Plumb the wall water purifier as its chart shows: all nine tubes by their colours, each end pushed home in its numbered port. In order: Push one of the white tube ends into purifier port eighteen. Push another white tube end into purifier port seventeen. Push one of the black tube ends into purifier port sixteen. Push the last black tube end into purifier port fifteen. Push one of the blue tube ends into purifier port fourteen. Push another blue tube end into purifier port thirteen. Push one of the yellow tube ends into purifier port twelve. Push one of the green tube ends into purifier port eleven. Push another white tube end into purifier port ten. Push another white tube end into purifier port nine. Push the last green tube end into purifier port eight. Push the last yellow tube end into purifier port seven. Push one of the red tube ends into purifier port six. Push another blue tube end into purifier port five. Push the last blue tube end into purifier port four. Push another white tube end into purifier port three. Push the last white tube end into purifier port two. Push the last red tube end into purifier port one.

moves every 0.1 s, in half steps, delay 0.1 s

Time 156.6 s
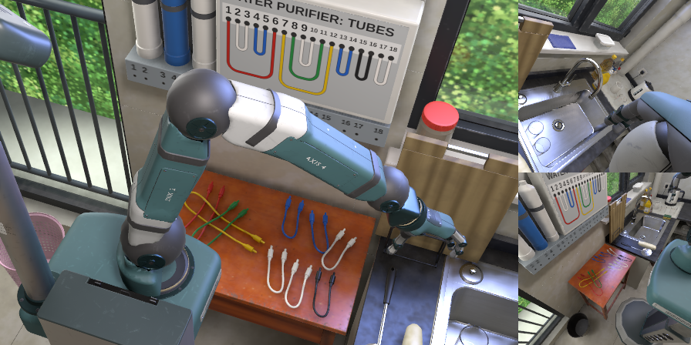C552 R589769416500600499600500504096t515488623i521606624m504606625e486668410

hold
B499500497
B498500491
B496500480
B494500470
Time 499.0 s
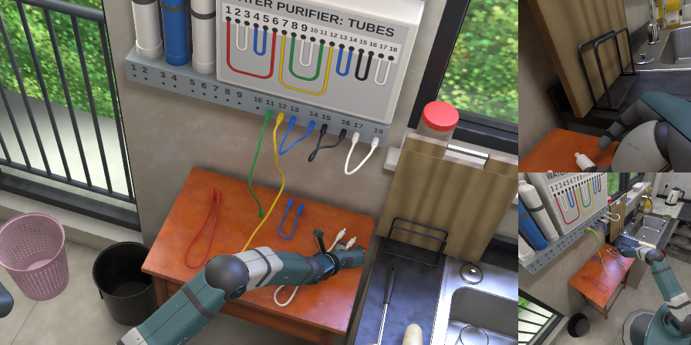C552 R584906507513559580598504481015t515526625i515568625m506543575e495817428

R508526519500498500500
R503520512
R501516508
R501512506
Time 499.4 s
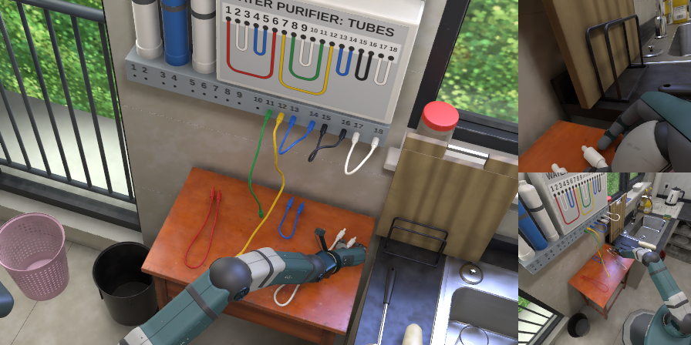C552 R586911511512559580598504482015t515525625i515568625m506543575e497824431

hold
hold
Rt500506500i500497501
hold
Rt500506500i500496500
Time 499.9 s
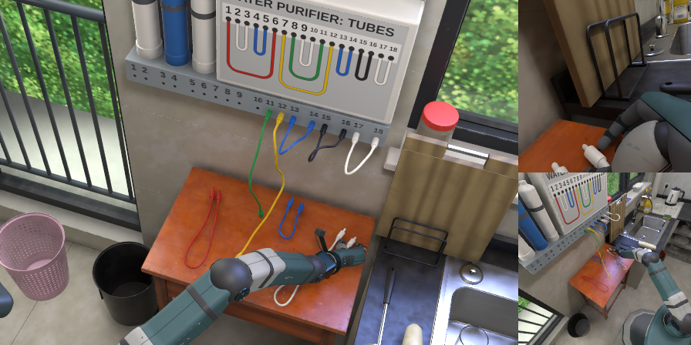C552 R586911511512559580598504482014t515526625i515567625m506543574e497825431

Rt500506500i500494500
Rt500505500i500493500
Rt500501500
Rt500503498i500495498m500500499
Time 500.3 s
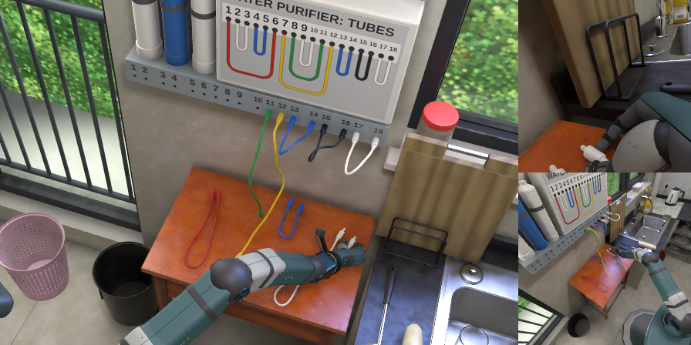C552 R586911511512559580598503482005t515533625i516563626m506543575e497826431

Rt501507497i501492497m500500497
Rt501512496i501490496
Rt501511497i501491497m500500497
Ri501491497m500500497
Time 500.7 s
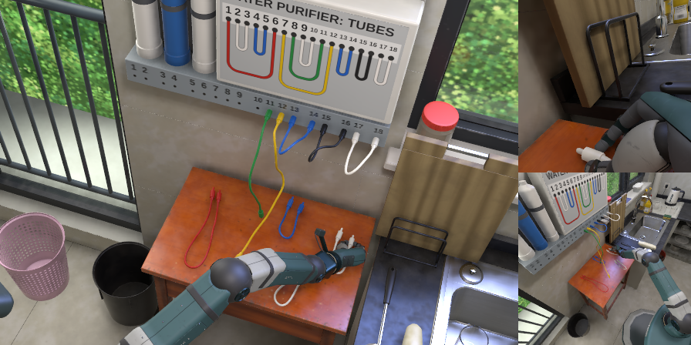C552 R586911511512559580598504482003t515534624i516560625m507544572e497826431

R494506501506502499500m500500497
R489508502512504497500m500500497
R483510502519504495500m500500497
R481510505522504494500
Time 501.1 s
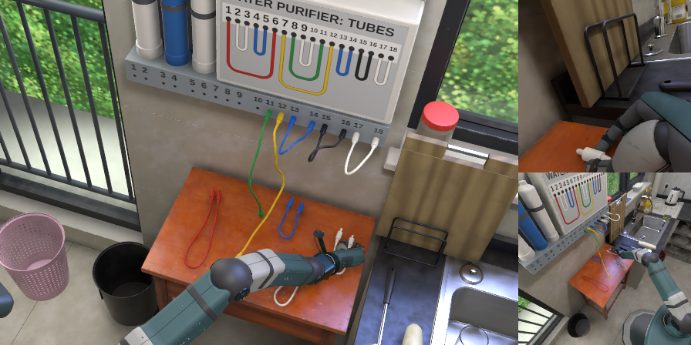C552 R585911511514555582598503481002t515535624i516561625m507544569e497826431

R484510505519504495500m500500497
R488508503514502498500t500506498i501492497
R492508501508502499500t500502499i500497499m500500501
Rt500499500i500501500
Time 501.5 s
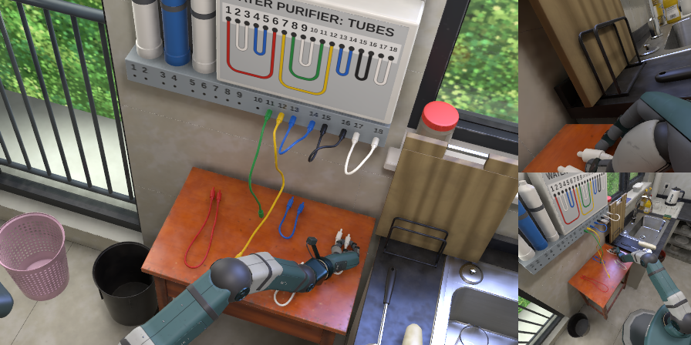C552 R583912512518543588598502479002t516536624i516561625m507544565e497828432

Rt500497500i500503500
R499504502499500502500t500496500i500505500
R499504502
Rt499497500
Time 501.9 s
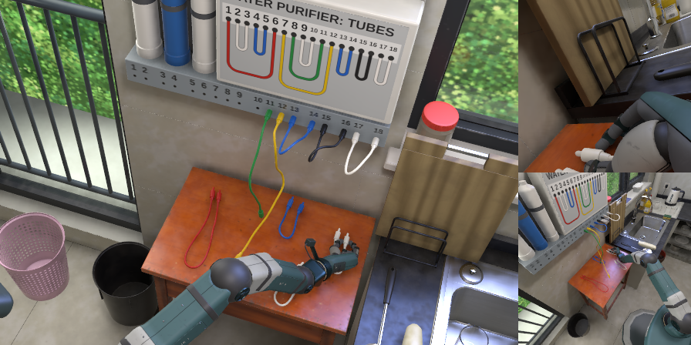C552 R582912512518542589598502479005t516533624i516562625m507544567e497828433

Rt499497500i499504501
hold
Ri499504501
Ri499504501
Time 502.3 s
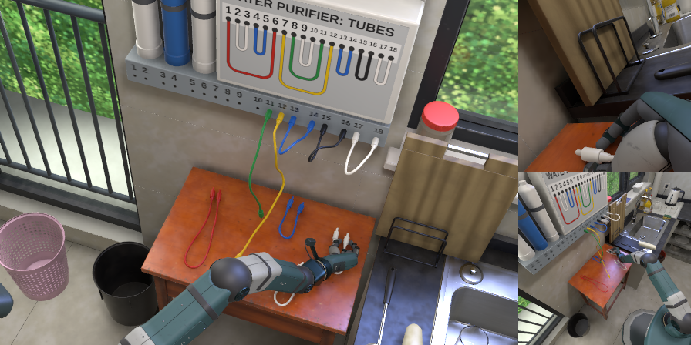C552 R582912512518542589598502479009t516530624i516564625m507544567e497828433

Ri498505501
Rt499499501
hold
Rt500501500
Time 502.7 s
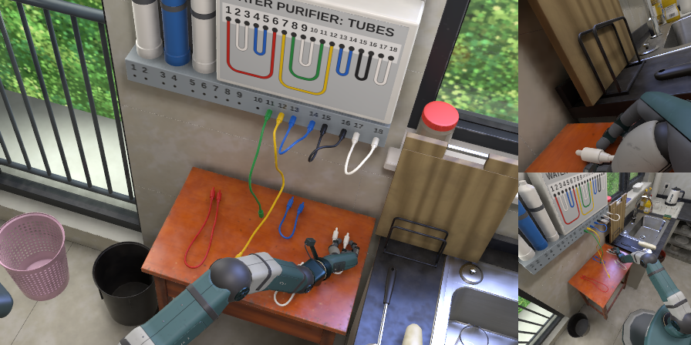C552 R582912512518542589598502479010t515529624i516565625m507544567e497828433

Ri498505501
hold
hold
Ri499506500
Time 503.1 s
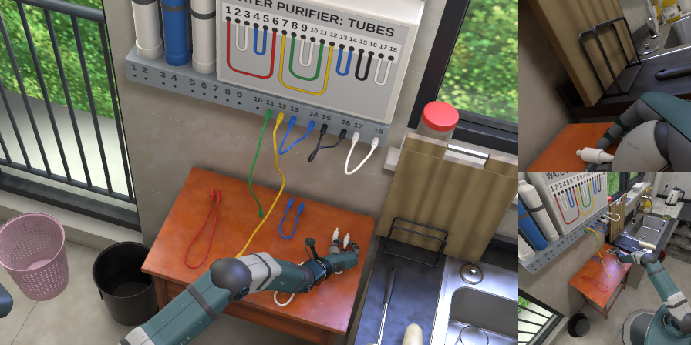C552 R582912512518542589598502479009t516530624i515565625m507544567e497828433

hold
R500504500498500503500
R502502501495500504500
R502500501488498503500t500499501i499504501m499500507
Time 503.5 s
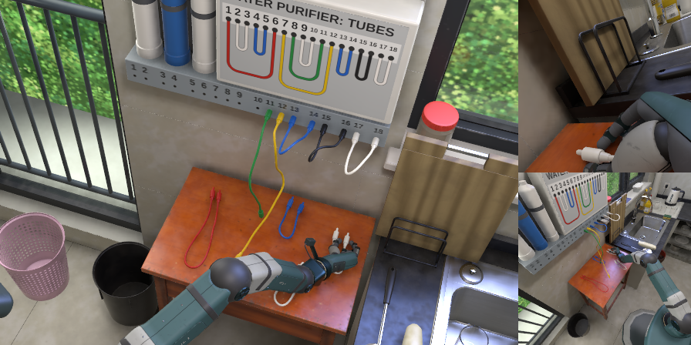C552 R582912512518542589598502479010t516530624i516566625m507544567e497828433

R503496502483496502500t500503500i500498500m499500506
R503492502478494503500t500505499i500495499m500500501
R505490504476492505500t500498500i500499500m500500502
R505488504478492503500
